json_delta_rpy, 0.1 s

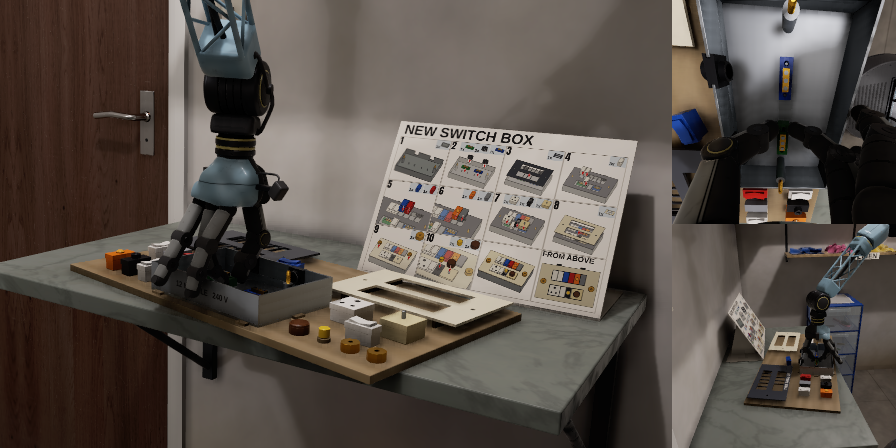R 617 -270 50, -2 2 -100, -98 22 2, 10, tips 0 -19 175, 30 96 175, 0 15 177, -30 108 170. Camera -355 -970 374, 86 46 -20, 48 -88 4

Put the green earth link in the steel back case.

{"arm": {"position": {"x": 0.5, "y": 0.2, "z": -3.0}, "grip": 0.00}}
